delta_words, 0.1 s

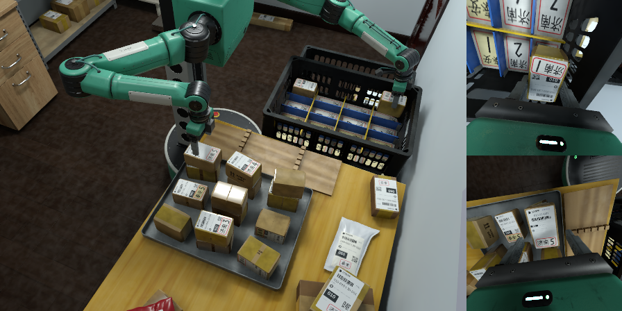R -109 976 820, -1 100 0, 38 0 92, 88. L 693 1116 1170, 14 99 -1, 40 -5 92, 63. Base. Camera 1916, 0 79 61, 100 0 0

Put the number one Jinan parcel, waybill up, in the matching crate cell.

R left 1 down 8 tipaway 0 L down 7 tipaway 0 close 3
